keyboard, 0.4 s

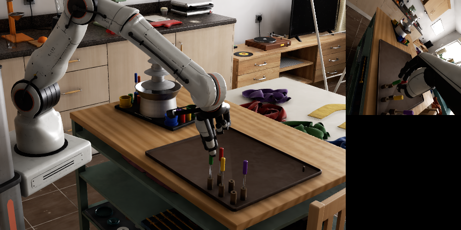R 123 675 1414, 22 97 9, -5 -8 100, 20, tips 21 46 177, 33 87 178, 9 88 178, -14 57 93, -31 55 84. Base. Camera 1703, 0 37 93, 100 0 0

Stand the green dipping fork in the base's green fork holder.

> f17 w1
